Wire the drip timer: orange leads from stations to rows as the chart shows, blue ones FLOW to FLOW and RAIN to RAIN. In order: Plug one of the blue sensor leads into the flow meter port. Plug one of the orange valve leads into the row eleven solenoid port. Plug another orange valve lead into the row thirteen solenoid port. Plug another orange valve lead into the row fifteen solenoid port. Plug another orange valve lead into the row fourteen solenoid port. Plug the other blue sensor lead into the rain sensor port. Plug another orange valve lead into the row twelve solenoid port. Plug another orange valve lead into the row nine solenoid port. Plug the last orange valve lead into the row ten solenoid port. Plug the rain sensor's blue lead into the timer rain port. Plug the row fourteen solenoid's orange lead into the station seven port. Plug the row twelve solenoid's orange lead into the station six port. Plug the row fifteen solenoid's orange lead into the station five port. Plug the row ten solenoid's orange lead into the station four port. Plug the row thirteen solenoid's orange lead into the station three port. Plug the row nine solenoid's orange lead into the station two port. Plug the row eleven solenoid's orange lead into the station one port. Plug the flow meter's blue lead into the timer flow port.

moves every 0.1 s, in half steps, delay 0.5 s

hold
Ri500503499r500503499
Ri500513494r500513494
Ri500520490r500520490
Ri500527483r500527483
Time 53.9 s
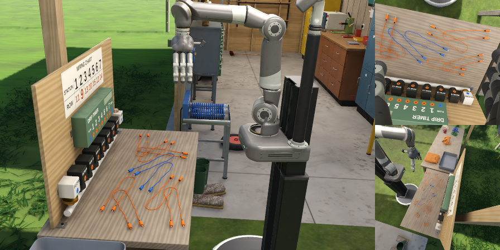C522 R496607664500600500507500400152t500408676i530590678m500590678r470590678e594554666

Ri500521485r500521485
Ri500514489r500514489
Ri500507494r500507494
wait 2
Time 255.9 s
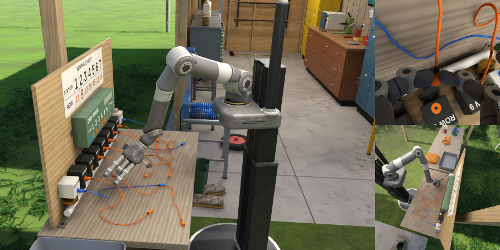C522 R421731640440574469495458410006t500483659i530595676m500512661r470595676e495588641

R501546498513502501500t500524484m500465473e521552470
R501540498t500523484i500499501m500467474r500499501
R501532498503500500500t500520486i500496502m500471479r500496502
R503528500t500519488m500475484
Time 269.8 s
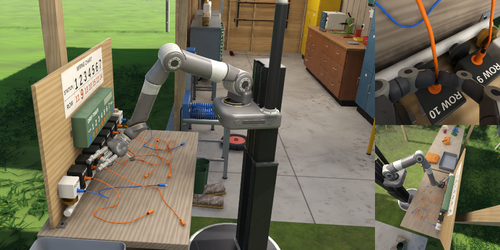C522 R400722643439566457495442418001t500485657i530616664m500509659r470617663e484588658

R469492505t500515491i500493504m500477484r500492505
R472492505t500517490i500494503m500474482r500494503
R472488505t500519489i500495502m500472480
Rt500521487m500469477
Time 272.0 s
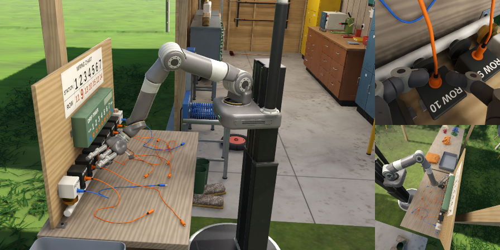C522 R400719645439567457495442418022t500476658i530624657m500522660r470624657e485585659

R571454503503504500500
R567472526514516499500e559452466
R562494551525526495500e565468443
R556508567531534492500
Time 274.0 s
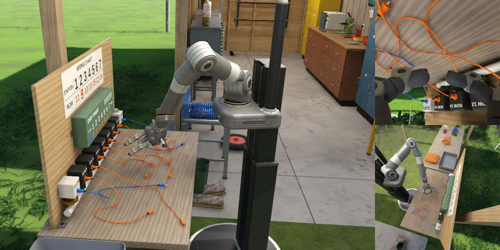C522 R457718707473581551412501452022t500476658i530624657m500522660r470625657e512582628

R548520592500542503500
R548520592500540506500
R548520592502540507500
R549520590502542510500
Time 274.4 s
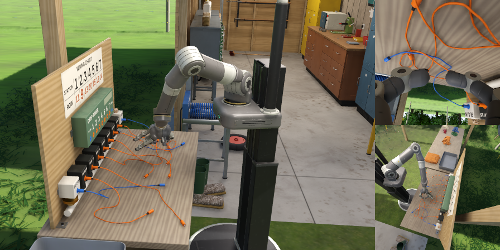C522 R467722725492581558403506478022t500476658i530624657m500522660r470625657e503587634

R549520590504542511500
R546518585505538512500
R542516576505532512500
R531512556505524510500
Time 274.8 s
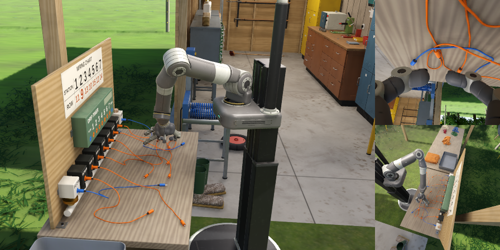C522 R478726745509581558401504510022t500476658i530624657m500522660r470625657e489591648

R521508537505516507500
R510502516502508504500
hold
hold
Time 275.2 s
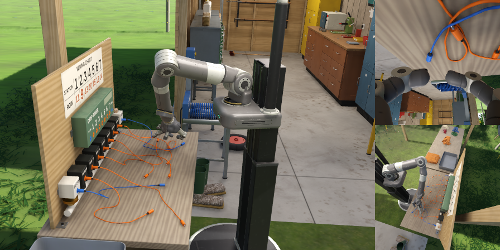C522 R489731766521581555410494543022t500476658i530624657m500522660r470625657e476597671

hold
R505512504
R509526511
R511542518500502500500
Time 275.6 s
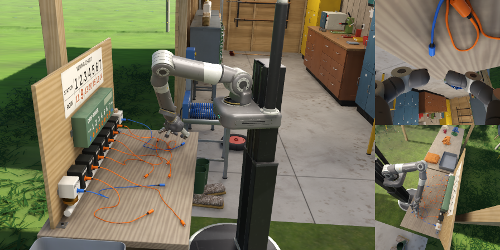C522 R494733773524580555415490552022t500476658i530624657m500522660r470625657e474598676

R514550520
R511550515
R508544509
R505536504
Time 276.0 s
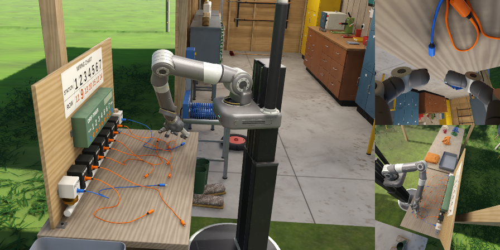C522 R494734773524580555415490552022t500476658i530624657m500522660r470625657e474599677

R502526501
R498514499
hold
R500504500
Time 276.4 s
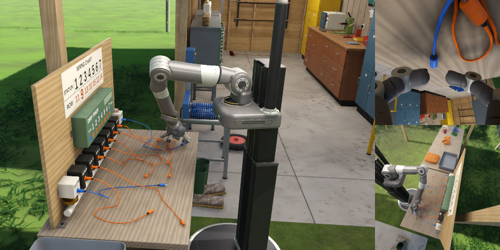C522 R496744777524580554416490553022t500476658i530624657m500522660r470625657e471608683

hold
Rt500502501m500496500
Rt500503501m500495500
R497502500502502501500t500503501m500495500
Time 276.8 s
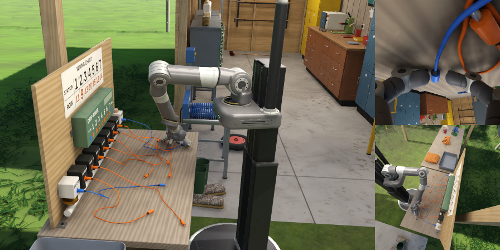C522 R497749778524580554416490553022t500477657i530624657m500522660r470625657e470613684

Rt500503501m500495500
Rt500503500m500495500
Rt500503500m500495500
Rt500504500m500495500
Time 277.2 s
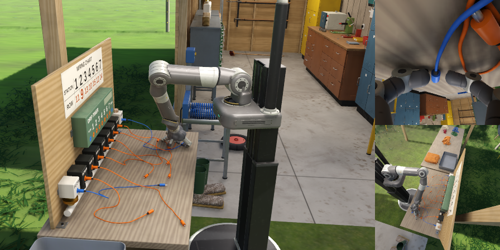C522 R497749778524580554416490553019t500478657i530624657m500520660r470625657e469613685

R500502500t500499501m500499500
Rt500502499i500498502m500495497r500498502
Rt500503499i500497503m500494497r500496504
R500500500i500496503r500495504
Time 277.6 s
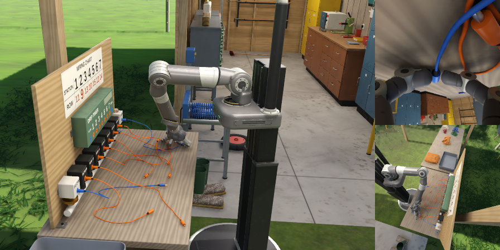C522 R497749778525580554416489553011t500481658i530624657m500515660r470625657e470613684

R500486500t500503499i500495504m500494497r500497502
R497468500500498500500i500495504m500493497r500498501
R494450498498496499500t500504498m500492496r500496503
R488440495498490496500t500505498i500496504m500491496r500494504
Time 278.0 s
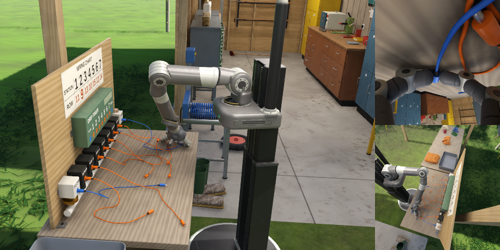C522 R497750778524580554416489553007t500482657i530624657m500513660r470624657e469613684

R472444489495476490500t500506497i500494504m500491495r500494505
R459452480495464485500i500493505m500490495r500494504
R449456477494458482500t500507497i500496502m500489494r500495504
R444458476496456480500t500507496i500498502m500488493r500497502
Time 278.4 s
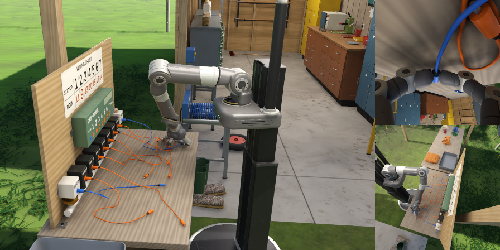C522 R497746778524580555416489553007t500482658i530619661m500512660r470619661e470610684

R443460477496454480500t500508496i500499501m500487493
R446460477499454480500
R446460477501454480500t500509496m500486492
R444460476501454480500t500509495m500485491
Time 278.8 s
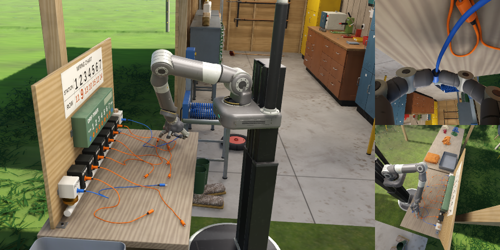C522 R490733775519581556406498534006t500482658i530612667m500512660r470612667e474596677

R444460476503454481500t500510495
R444460476506454481500t500510494m500484490
R446460477509454481500m500483489
R444460476510454482500
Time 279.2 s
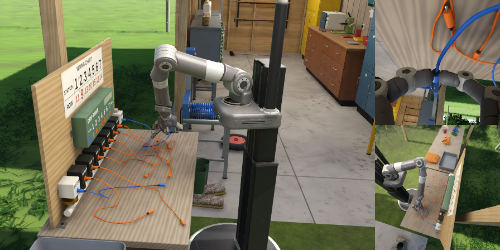C522 R479725770512580559401512504006t500482658i530611668m500512661r470610668e478591670

R446462477509454484500t500511493i500499501m500481488r500499501
R447462475512456484500
R447460475515454486500t500512493m500480487r500498501
R444460476516454488500
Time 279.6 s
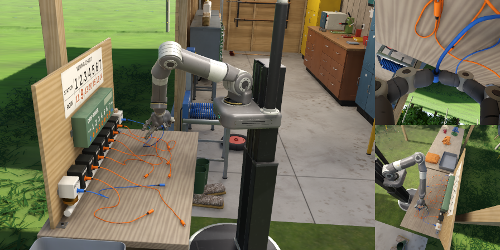C522 R465715764501577563411529466006t500482658i530610668m500512661r470610668e485586659

R446460477516454488500t500513492i500501499m500479486r500498501
R447460478516454488500t500514492i500500499m500478486r500498501
R447460478518454492500i500499500m500477485r500497502
R447462475518454494500t500514491i500496502
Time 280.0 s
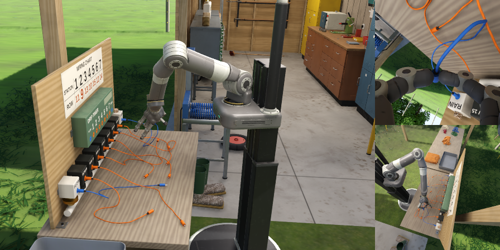C522 R454707760489574567429541443006t500482658i530610669m500512661r470610669e489584652

R447462475518454494500t500515491i500496503m500476484
R446462480520454496500t500515490i500495503m500475483r500498501e518540460
R445470487517464499500t500516490m500475482r500498501e508540472
R443478490513474501500m500474482r500498501e498534487
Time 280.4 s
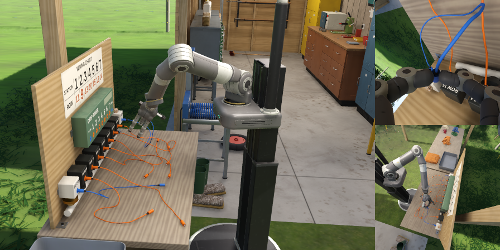C522 R440697754470567568461556427006t500483658i530609669m500512661r470607670e497587640

R449488495507486501500i500498501m500474481r500498501e492520501
R462496501503494500500t500515491i500495503m500476484r500494503e488508508
R482498503500498500500t500512493i500493504m500481488r500492504e492504506
Rt500511494i500494503m500482489r500493503
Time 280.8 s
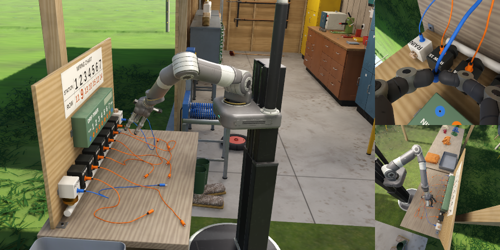C522 R429690749452561564486566426006t500483658i530605671m500512661r470605671e500592633

Rr500496502
hold
hold
hold
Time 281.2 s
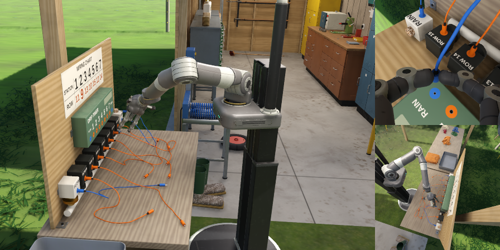C522 R418686748445557561496571429006t500483658i530600674m500512661r470600674e498596633

R500500500
hold
hold
R490496496
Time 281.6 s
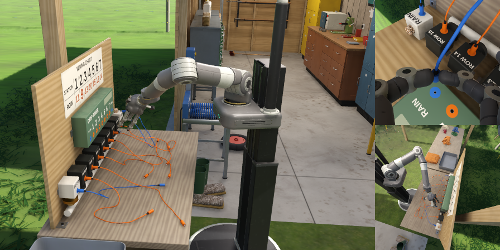C522 R418686748445557560495570429006t500483658i530596676m500512661r470595676e499596633

R479490490500500497500
R472488489
R468490494500502497500
R470496498
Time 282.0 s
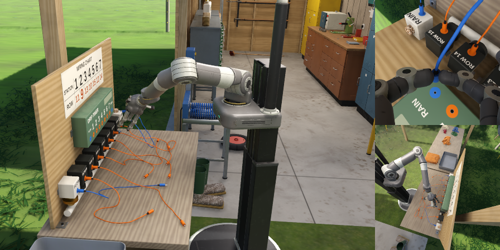C522 R418686748445557560495570429006t500483658i530596676m500512661r470595676e499596633

R476498500
R487500499
hold
hold
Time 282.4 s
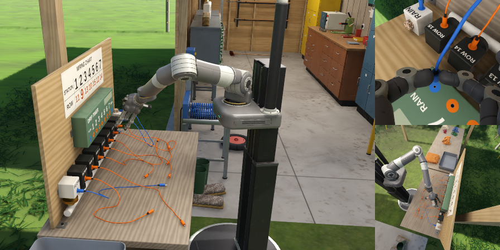C522 R413685746445558560496570429006t500483658i530596676m500512661r470595676e498593635

hold
R499500502
R494500500500498500500
R490500502
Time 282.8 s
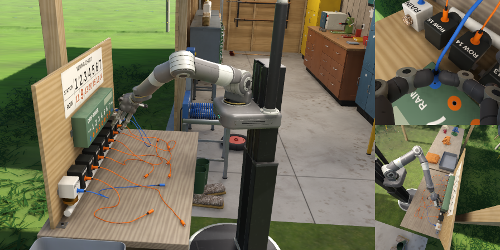C522 R409684746446558561496571429006t500483658i530596676m500512661r470595676e496591638

R489498501
R489498501
R489500501
hold
R494500500t500512492i500499500m500481487
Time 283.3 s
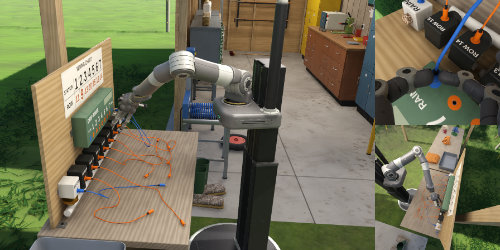C522 R408684746446558560497571429006t500483658i530596676m500512661r470595676e496591638

Rt500514491m500477484
R494500500t500516490m500474482
R493500499t500518488m500471479
R492500501t500520486m500469475
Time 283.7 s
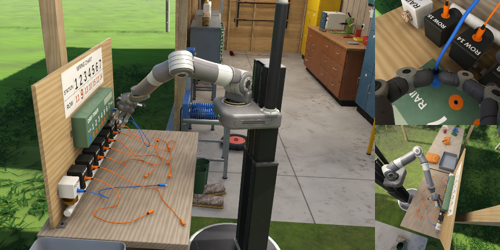C522 R406684747446558560497571429006t500483659i530596676m500512661r470595676e495591639

R493500499t500522484m500466472
R493500499
hold
R493500499
hold
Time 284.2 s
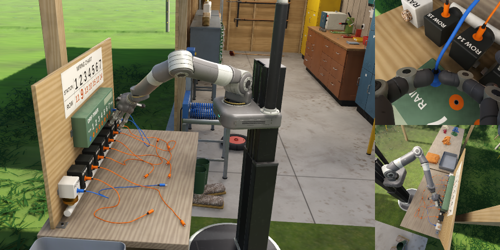C522 R405684747446558561497571429006t500483659i530594676m500512661r470595676e495591640

hold
R497500500t500512493m500481488
R500500500t500500501m500499500
Rt500498500m500501500
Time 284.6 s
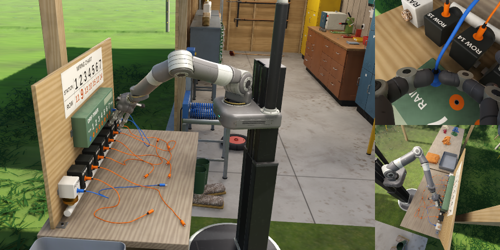C522 R405684747446558561497571429006t500483658i530594676m500512661r470595676e494591640

Rt500497500m500503500
Rt500496500m500504500
Rt500496500m500504500
R506502502502500501500t500499499i500513494m500504499r500512494
R510504506500500503500t500501499i500520489r500519489
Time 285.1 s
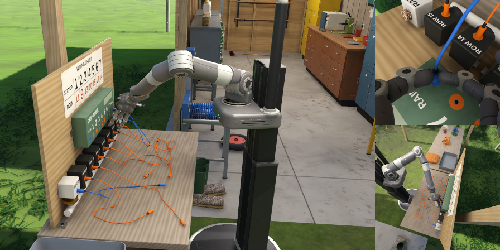C522 R405684746446558560497571429006t500482659i530594676m500512661r470595676e495590640

R509506508i500519488r500519488
R506508511500500503500i500515490r500516489
Rt500501500i500512491r500511492
R502502501r500508493
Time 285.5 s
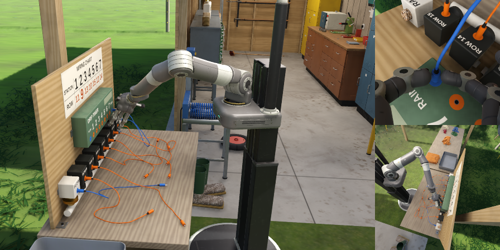C522 R405684747446558560497571429014t500478659i530595676m500516661r470595676e495591640

Ri500504496r500505496
hold
Rt500504500m500496500
Rt500505500m500495500
